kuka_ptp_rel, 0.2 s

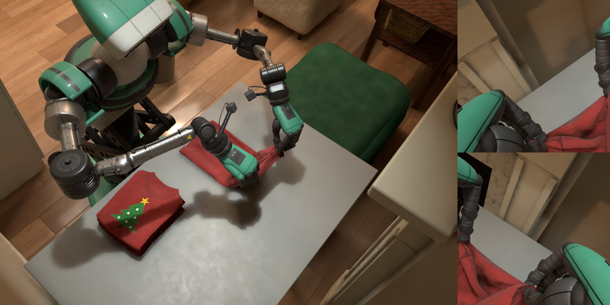R joints 118 39 -90 104 66 -66 71, 615 -36 930, 8 21 -97, 99 6 10, 0, tips 17 47 122, 21 58 127, 4 52 125, -12 48 122, -28 50 109. L joints 85 39 -49 100 59 -77 39, 635 98 932, 6 -23 -97, -97 22 -11, 0, tips 16 -40 125, 22 -51 126, 5 -51 126, -13 -47 122, -28 -49 110. Torso joints 127. Base. Camera 903 -598 1952, -30 47 -83, 80 60 5

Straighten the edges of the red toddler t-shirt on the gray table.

R: PTP_REL {A1 -1.34, A2 -1.32, A3 -0.24, A4 -3.44, A5 0.56, A6 1.38, A7 -2.42}
L: PTP_REL {A1 0.03, A2 -1.64, A3 -0.70, A4 -3.71, A5 -0.10, A6 1.10, A7 -2.15}
